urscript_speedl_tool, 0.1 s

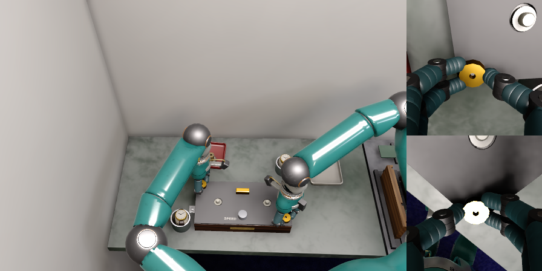R 185 1094 542, 0 100 -1, 68 0 73, 17, tips 0 -18 145, 12 15 146, -12 17 147. L -53 1094 657, 0 100 0, -17 0 -99, 15, tips 0 17 144, 12 -17 146, -12 -15 146. Base. Camera 1963, -3 79 61, 100 4 0

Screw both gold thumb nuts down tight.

speedl(in_tool([0.000, 0.000, 0.000, 0.00, 0.00, 0.00]), a=5) # right
rq_move(228) # right
set_thumb([0.000, -0.093, 0.032]) # right
set_index([0.000, 0.071, 0.021]) # right
set_middle([0.000, 0.080, 0.020]) # right
speedl(in_tool([-0.004, 0.000, 0.001, 0.00, 0.00, -0.03]), a=5) # left
rq_move(233) # left
set_thumb([0.000, 0.111, 0.041]) # left
set_index([0.000, -0.091, 0.031]) # left
set_middle([0.000, -0.091, 0.030]) # left
set_base([0.000, 0.000, 0.00])
